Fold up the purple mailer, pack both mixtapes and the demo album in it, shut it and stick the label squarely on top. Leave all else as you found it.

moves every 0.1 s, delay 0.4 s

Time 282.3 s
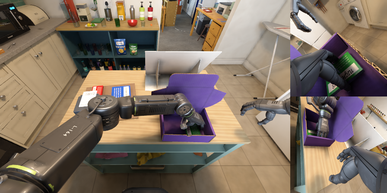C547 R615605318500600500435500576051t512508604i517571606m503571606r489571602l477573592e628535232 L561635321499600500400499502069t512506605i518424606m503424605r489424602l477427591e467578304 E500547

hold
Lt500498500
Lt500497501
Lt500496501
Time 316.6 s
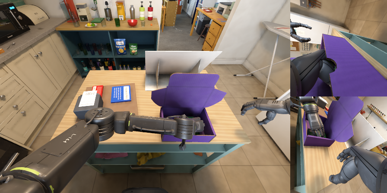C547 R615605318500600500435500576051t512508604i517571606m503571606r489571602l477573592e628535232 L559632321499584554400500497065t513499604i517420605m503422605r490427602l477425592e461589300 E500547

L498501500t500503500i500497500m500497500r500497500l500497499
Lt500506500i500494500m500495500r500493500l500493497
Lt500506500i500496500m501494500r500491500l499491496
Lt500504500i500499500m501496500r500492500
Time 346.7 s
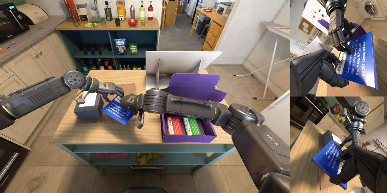C547 R483607327489597523415479548050t510507604i517569606m503570605r489570602l477572592e580583300 L464607342517597518404520481051t514494604i518430606m504431605r489430602l478431593e388569277 E500547

R505500492t504510499 L506500479499497500500t502490499l499497499e496496493
R502500496499498500500t504510499 Lt501490499e499496500
Rt505509500
Lt501489499
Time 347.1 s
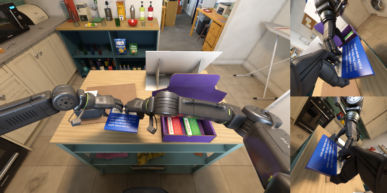C547 R489607321488597521410480538049t510508605i517569606m503570605r489570602l477572592e589582297 L466607323514597519407519470051t515494605i518430606m504431605r489430602l478431593e380565265 E500547

hold
Rt505510499 Ll499497499
Lt502489500
Ll499497499
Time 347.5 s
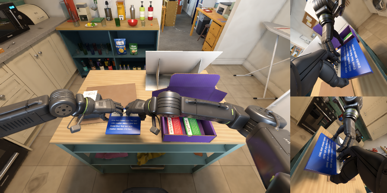C547 R490607319488597520409481536048t511509604i517569606m503570605r489570602l477572592e591581296 L467607319514597519407519468050t514493604i518430606m504431605r489430602l478431593e379563262 E500547

B499498500
Lt502488500 B498497500
B498495500
Lt503488499 B498494499
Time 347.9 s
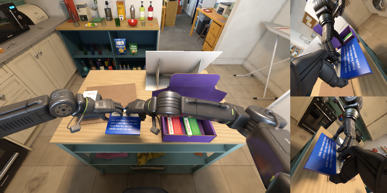C547 R490607319488597520408481536049t512509604i517569606m503570605r489570602l477572592e591581296 L467607319514597519407519468049t513492604i518430606m504431605r489430602l477431593e379563263 E500547

Ll499497499 B497493499
Rt504511500 Lt504488499 B496493499
Ll500497499 B496492499
B496491499
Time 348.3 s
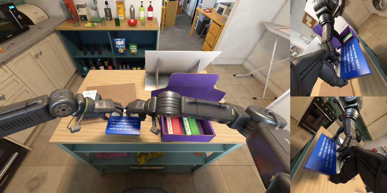C547 R490607319488597520408481536049t513508604i517569606m503570605r489570602l477572592e591581296 L467607319514597519407519468049t511492605i518430606m504431605r489430602l477431593e379563263 E500547

B495490499
Rt504512499 B495490499
Lt505488499 B495490499
Ll499497499 B496490499
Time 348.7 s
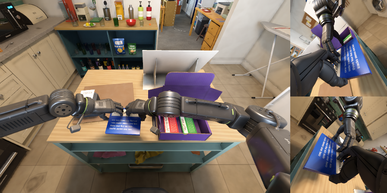C547 R490607319488597520408481536049t513508605i517569606m503570605r489570602l477572592e591581296 L467607319514597519407519468048t512491604i518430606m504431605r489430602l478431593e378563263 E500547

Rt504512499 B496491500
Rt504513499 Ll499497499 B496492500
B496492499
B496493499
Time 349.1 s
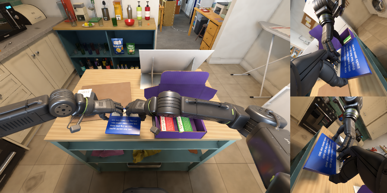C547 R490607319488597520408481536049t513508605i517569606m503570605r489570602l477572592e590581296 L467607319514597519407519468048t512491605i518430606m504431605r489430602l478431593e378563263 E500547

B497494499
B498495500
Ll499497499
B499498500
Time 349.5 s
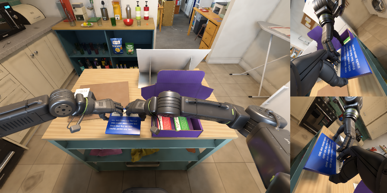C547 R490607319488597520408481536049t513508605i517569606m503570605r489570602l477572592e591581296 L467607319514597519407519468048t513491605i518430606m504431605r489430602l478431593e378563263 E500547

Rt504514499 Ll499497499 B498497499
B494488499
R500498497 B488474498
Rt504514498 L506498499501500501500 B482461497
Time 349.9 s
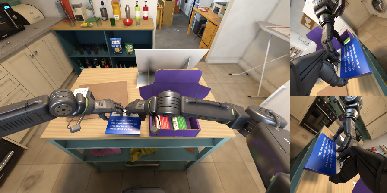C547 R490607320488597520408481536049t513508605i517569606m503570605r489570602l477572592e591581296 L467607319514597519407519468048t513491605i518430606m504431605r489430602l478431593e378563263 E500547

L509497498 B479456495
Ll499497499 B480459496
B484468497
Ll499497499 B492483499
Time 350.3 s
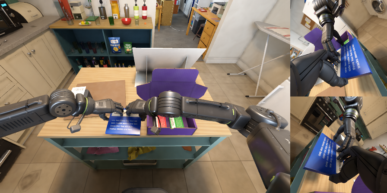C547 R492607319488597519408482536048t513509605i517569606m503570605r489570602l477572592e594581295 L468607319514597518407520468048t513491605i518430606m504431605r489430602l478431593e381563262 E500547

hold
Rt504513499 Lt504487499
hold
hold
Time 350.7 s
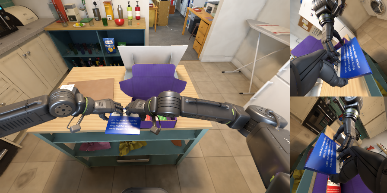C547 R490606320487597520409480536048t513509604i517569606m503570605r489570602l477572592e588581298 L466606320513597519407518468049t513492605i518430606m504431605r489430602l478431593e375563264 E500547

Ll499497499
Lt504486498
Rt504512499 Ll499497499
hold
